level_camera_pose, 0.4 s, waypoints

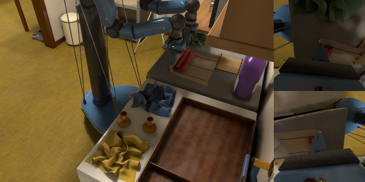R 189 692 995, 0 100 0, -89 0 45, 2. L 300 700 1215, 0 100 0, 89 0 -46, 2. Base. Camera 1610, 0 67 74, 100 0 0
R547673499500600500411500545002 L575675554500600500589500454002 B500500500

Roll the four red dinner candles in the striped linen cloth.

R548672499500600500411500545003 L576674553500600500589500454003
